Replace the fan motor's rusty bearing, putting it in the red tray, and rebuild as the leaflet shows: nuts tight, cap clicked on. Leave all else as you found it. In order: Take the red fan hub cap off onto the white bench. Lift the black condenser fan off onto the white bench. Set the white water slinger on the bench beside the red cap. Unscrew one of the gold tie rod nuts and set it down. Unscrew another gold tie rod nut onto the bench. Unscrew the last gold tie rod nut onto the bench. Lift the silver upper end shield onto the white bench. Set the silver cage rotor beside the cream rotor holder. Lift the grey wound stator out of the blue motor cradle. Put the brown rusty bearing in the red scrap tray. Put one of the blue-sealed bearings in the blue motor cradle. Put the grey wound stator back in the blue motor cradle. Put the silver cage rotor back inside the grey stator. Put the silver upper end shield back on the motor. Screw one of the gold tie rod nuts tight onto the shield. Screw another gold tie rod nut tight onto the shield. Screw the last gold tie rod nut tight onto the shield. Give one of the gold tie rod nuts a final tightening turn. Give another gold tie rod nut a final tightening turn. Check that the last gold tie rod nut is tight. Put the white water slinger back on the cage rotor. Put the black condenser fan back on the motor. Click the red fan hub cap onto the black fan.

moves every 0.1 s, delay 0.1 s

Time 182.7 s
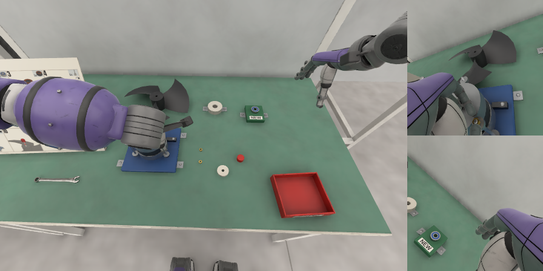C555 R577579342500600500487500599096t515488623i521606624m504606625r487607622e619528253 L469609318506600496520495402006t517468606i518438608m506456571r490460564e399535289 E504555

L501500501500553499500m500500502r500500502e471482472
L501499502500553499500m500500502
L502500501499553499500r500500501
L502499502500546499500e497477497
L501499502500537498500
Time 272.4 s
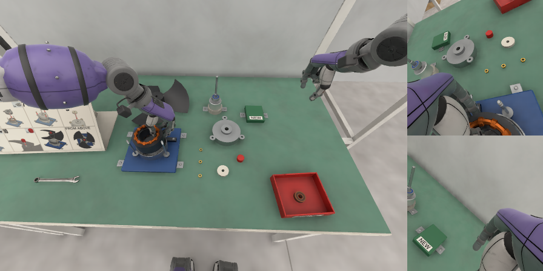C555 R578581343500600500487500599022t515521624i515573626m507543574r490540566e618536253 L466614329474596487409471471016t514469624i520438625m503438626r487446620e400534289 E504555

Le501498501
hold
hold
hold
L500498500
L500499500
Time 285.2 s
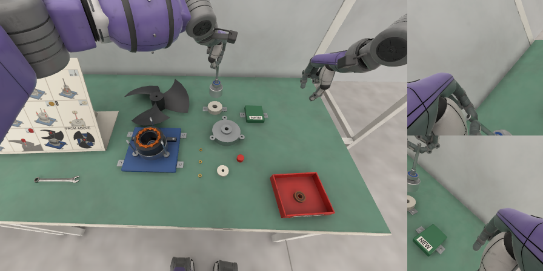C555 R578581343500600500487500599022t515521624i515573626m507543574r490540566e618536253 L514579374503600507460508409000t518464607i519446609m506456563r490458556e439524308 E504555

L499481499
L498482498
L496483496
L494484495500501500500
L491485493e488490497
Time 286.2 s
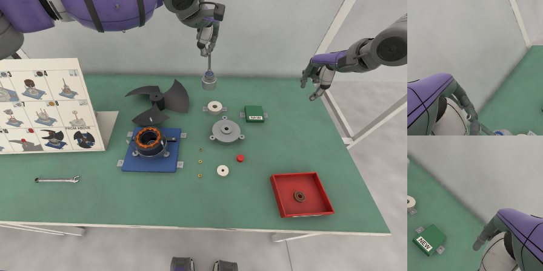C555 R578581343500600500487500599022t515521624i515573626m507543574r490540566e618536253 L503567365504600508456508411000t518464607i519446609m506456563r490458556e425517304 E504555

L476499478499503500500e470500487
L473496477500503500500e467498483
L471499475499504500500e467499481
L469499473499504500500e465500478
L467498471499504500500e464500474
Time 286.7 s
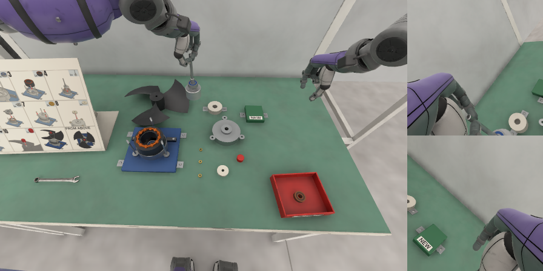C555 R578581343500600500487500599022t515521624i515573626m507543574r490540566e618536253 L490566354504600507451509413000t518464607i519446609m506456563r490458556e408517295 E504555

L466499470499504500500e465502472
L467498471500504500500e467502470
L468499472499504500500e470503469
L470498475499504500500e474501469
L472498476499504500500
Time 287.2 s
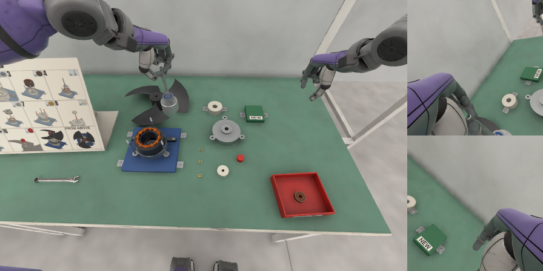C555 R578581343500600500487500599022t515521624i515573626m507543574r490540566e618536253 L471567339505600507444509418000t518464607i519446609m506456563r490458556e391519280 E504555

L475499478499503500500
L477498480500503500500
L479498482
L482498484499502500500
L484501486499502500500
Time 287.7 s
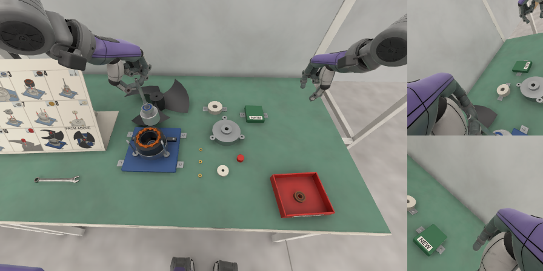C555 R578581343500600500487500599022t515521624i515573626m507543574r490540566e618536253 L460567330505600507441509420000t518464607i519446609m506456563r490458556e381521265 E504555

L488504489499502500500
L493509493i504517486m500499500r500499500
L497512497
L499513499
L500511499
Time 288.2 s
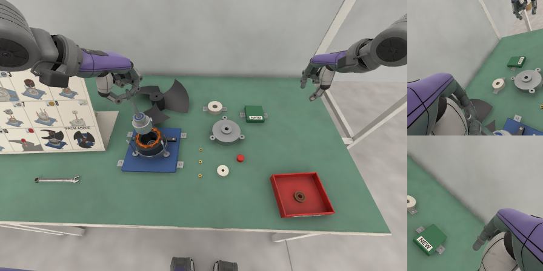C555 R578581343500600500487500599022t515521624i515573626m507543574r490540566e618536253 L457572327505600506439508421000t518464607i519446609m506455563r490457556e379523260 E504555

L500508499
L500505500
L500502500
hold
hold
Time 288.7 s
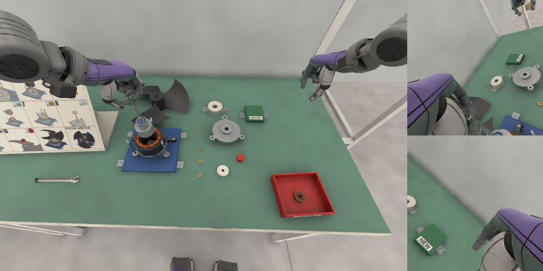C555 R578581343500600500487500599022t515521624i515573626m507543574r490540566e618536253 L457575327505600506439508421000t518464607i519446609m506455563r490457556e379524261 E504555

L500502500
L500506500
L500509500
L500509500
L500509500
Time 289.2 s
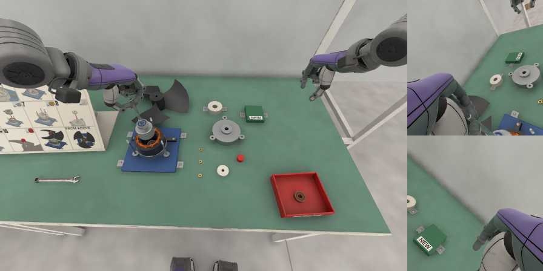C555 R578581343500600500487500599022t515521624i515573626m507543574r490540566e618536253 L457579327505600506439508421000t518464607i519446609m506455563r490457556e379525261 E504555

L500508500
L500506500
L500506499
hold
hold
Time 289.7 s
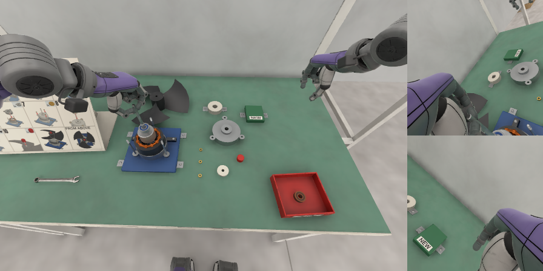C555 R578581343500600500487500599022t515521624i515573626m507543574r490540566e618536253 L456583327505600506439508421000t518464607i519446609m506455563r490457556e379526261 E504555

hold
L500498500
hold
L500500500
L500502500
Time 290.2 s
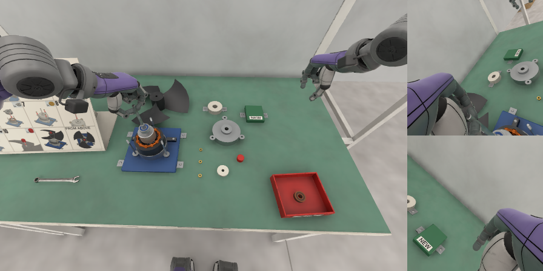C555 R578581343500600500487500599022t515521624i515573626m507543574r490540566e618536253 L456584327505600506440508421000t518464607i519446609m506455563r490457556e379526261 E504555

L500504500
L500504500
L501504499
L501504499
L500504499
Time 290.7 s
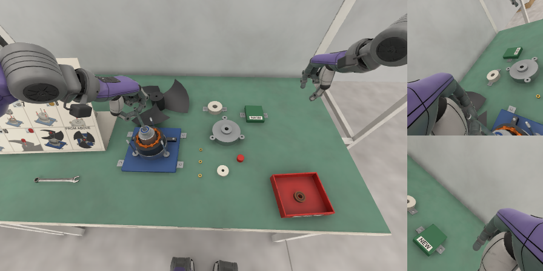C555 R578581343500600500487500599022t515521624i515573626m507543574r490540566e618536253 L457586327505600506439508421000t518464607i519446609m506455563r490457556e379527262 E504555

L500504500
L500504500
L501504500
L500504500
L500504499
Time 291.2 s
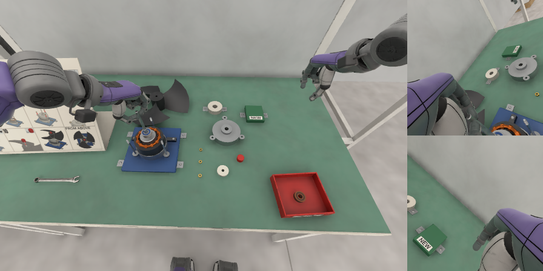C555 R578581343500600500487500599022t515521624i515573626m507543574r490540566e618536253 L457589327505600506439508421000t518464607i519446609m506455563r490457556e380528262 E504555

L500504499
L500504499
L500504500
L500504500
L500503500
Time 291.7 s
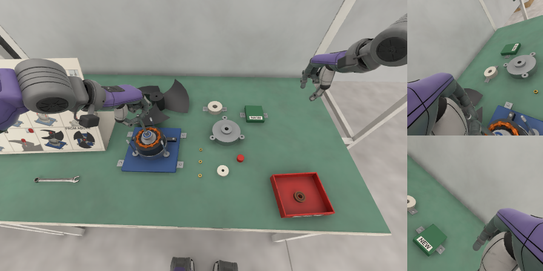C555 R578581343500600500487500599022t515521624i515573626m507543574r490540566e618536253 L457592327505600506439508421000t518464607i519446609m506455563r490457556e380529263 E504555

L500502500
hold
L500500500
L500498500
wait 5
L500500500t501490495i502511493
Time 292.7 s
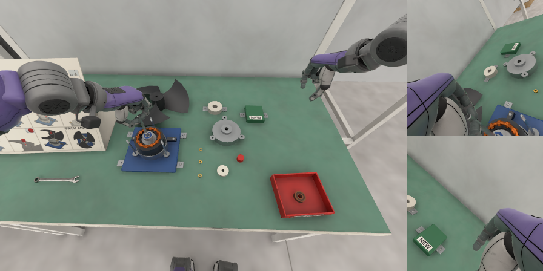C555 R578581343500600500487500599022t515521624i515573626m507543574r490540566e618536253 L457593327505600506439508421000t518464607i519446609m506455563r490457556e380529263 E504555

Lt500499500i500501500
L500500499t500501500i500499500
Lt500502500i500498500
Lt500502499i500498499
Lt500503500i499498500
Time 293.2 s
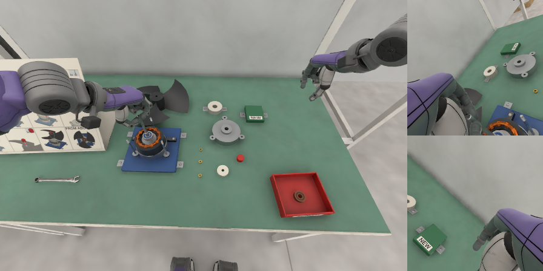C555 R578581343500600500487500599022t515521624i515573626m507543574r490540566e618536253 L457593327505600506439508421002t518466607i519444609m506455563r490457556e380529263 E504555

Lt500505500i499493499m500501504r500501503
L500500500t500502500i499494499m500500506r500502506
Lt500499500m500500506r500503507
Lm500500506r500501505
L500498500m500500502r500501504
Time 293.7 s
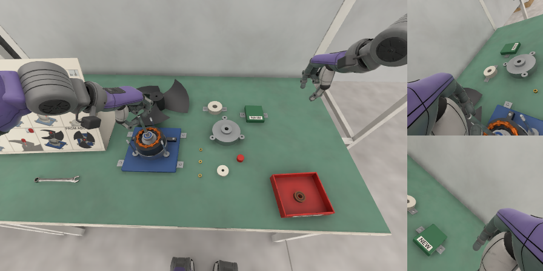C555 R578581343500600500487500599022t515521624i515573626m507543574r490540566e618536253 L457593327505600506440508421007t518468607i518438608m506455570r490460563e380529263 E504555

L500494500i500501500m500500502
L500489500m500500502
L500485500
L500484500
L500487500m500501501
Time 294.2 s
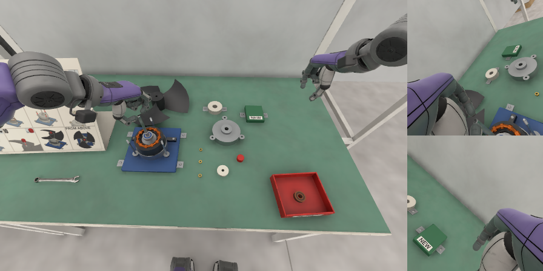C555 R578581343500600500487500599022t515521624i515573626m507543574r490540566e618536253 L456587327505600506440508421006t518468607i518438608m506456573r490460566e379527262 E504555

L501491500
hold
Lm500500501
L500500500
hold
Lt500501501i500499502
Lt500506506i499491510m499499509
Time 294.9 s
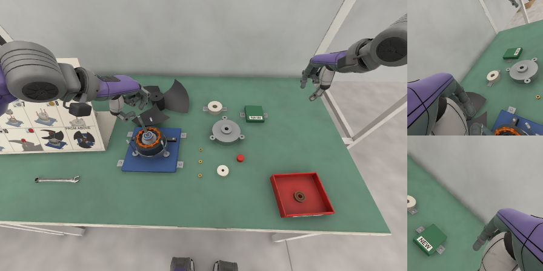C555 R578581343500600500487500599022t515521624i515573626m507543574r490540566e618536253 L457585327505600506439508421007t518468607i518437610m506457575r490460566e379527262 E504555

Lt500521516i499477517m498490530
Lt500534516i502465513m497462546
Lt498533509i504470505m500443537
Lt498523500i506485500m502456517
Lt498511498i505493499m503475502
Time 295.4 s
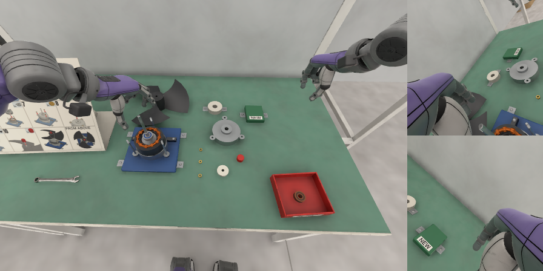C555 R578581343500600500487500599022t515521624i515573626m507543574r490540566e618536253 L457585327505600506439508421092t516508624i521397625m505405625r490460566e379527262 E504555

Lm501489500
hold
Lt500499500i500501500m500501500
L502496500t500494502i500506501m500508500
L506491502t500489501i500511500m500512500
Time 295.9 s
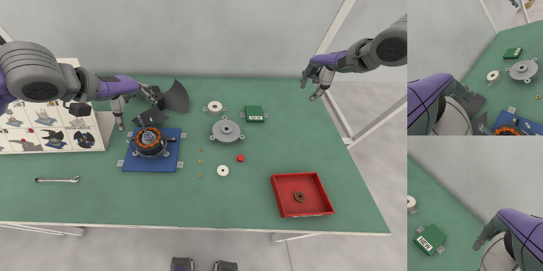C555 R578581343500600500487500599022t515521624i515573626m507543574r490540566e618536253 L457584327505600506439508421092t515509624i523403627m506400625r490460566e379527262 E504555

L516490505500500501500t500485501m500512500
L529494509i500504498m500512500
L542498512499500501500t499490500i500506499m500512500
L550500514498500501500t499490500i500511500m500505500e531498549
L553500515t500496500i500505500m500505500e537497549
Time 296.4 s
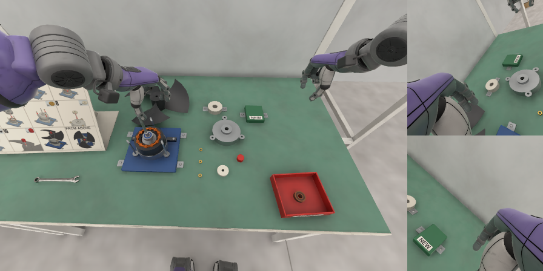C555 R578581343500600500487500599022t515521624i515573626m507543574r490540566e618536253 L476582332503600504439505421058t515490625i523416625m506416625r490460566e389526278 E504555

L553500516499500501500t500497500i500505500e541498546
L553501515499500501500t500501500i500501500m500501500e544500542
L553503515499500502500t501491499i500506500m500504499r500500499e547502538
L552509515499500501500t500499500i500502500m500501500r500500501e548505532
L548519514499500501500t500495500i500503500m500503500r500499500
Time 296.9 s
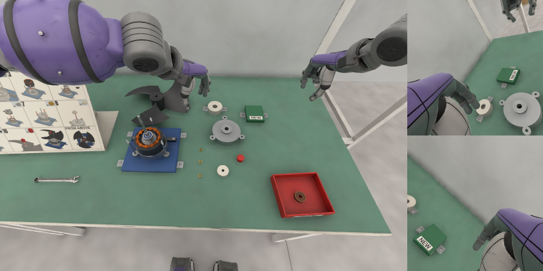C555 R578581343500600500487500599022t515521624i515573626m507543574r490540566e618536253 L504585340501600501439501420050t515486624i523421625m506420625r490460566e413526299 E504555

L540532511t500502500i500499500m500499500r500500501
L530542508500500500500t500501500
L519545505500500500500
L510543503e515523502
L502533502
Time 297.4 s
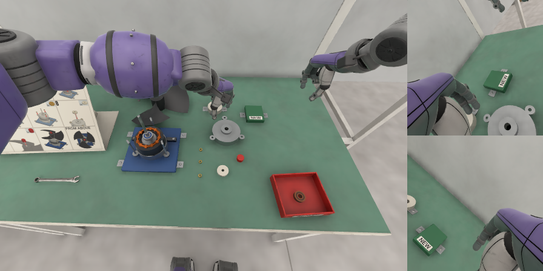C555 R578581343500600500487500599022t515521624i515573626m507543574r490540566e618536253 L516603343500600500439500420051t515486625i523420625m506420625r490460566e430538305 E504555

L500524500
L499513500
L499506500
hold
hold
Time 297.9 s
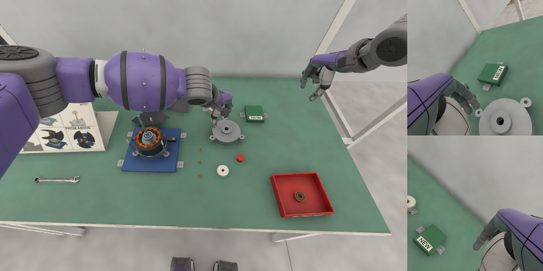C555 R578581343500600500487500599022t515521624i515573626m507543574r490540566e618536253 L516610343500600500439500421051t515486625i523420625m506420625r490460566e430542304 E504555

L501501499
L506505498
L512509496
L516516496
L517521496
L511519497
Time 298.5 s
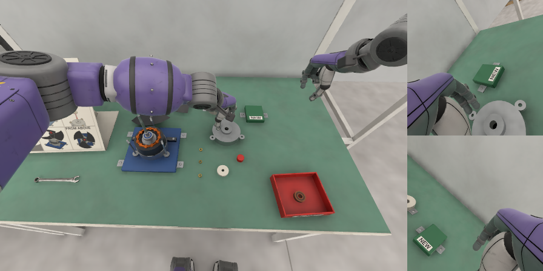C555 R578581343500600500487500599022t515521624i515573626m507543574r490540566e618536253 L521615341500600500439500421051t515486625i523420625m506420625r490460566e436546304 E504555

L504515498
L499510500
L499508500e502501500
L500505500
hold
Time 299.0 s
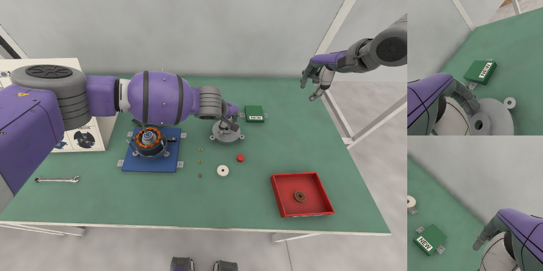C555 R578581343500600500487500599022t515521624i515573626m507543574r490540566e618536253 L523621341500600500439500420051t515486625i523420625m506420625r490460566e438549304 E504555

hold
hold
Lt500497500i500503500m500502500
Lt500491500i500508500m500508500
Lt500488500i500512500m500512500
Lt500489500i500511500m500512500
